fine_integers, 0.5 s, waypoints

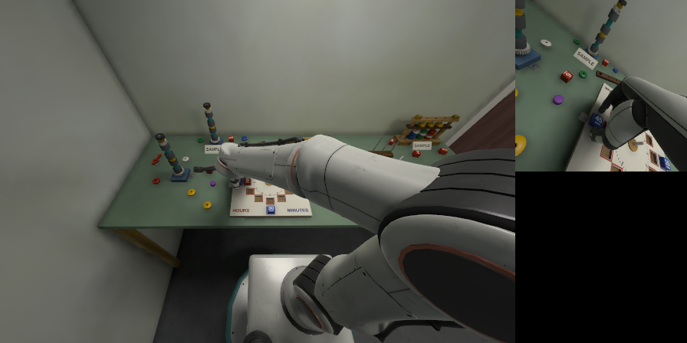R 466 242 820, 0 0 -100, 100 0 0, 25, tips 21 34 177, 21 99 178, 9 61 99, -14 57 88, -31 56 79. Base. Head 0 50. Camera 17 157 1410, 64 0 -77, 0 -100 0
46636,24153,82018,-22171,-22227,63,2485,2121,3422,17675,2124,9946,17829,895,6128,9854,-1425,5725,8788,-3085,5624,7945,0,0,0,-8,8735

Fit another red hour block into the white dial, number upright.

48527,27640,86784,-22476,-21939,-8,2484,2143,3376,17613,2114,9851,17837,877,6208,10567,-1410,5722,9327,-3042,5611,8417,0,-15,1,17,8738
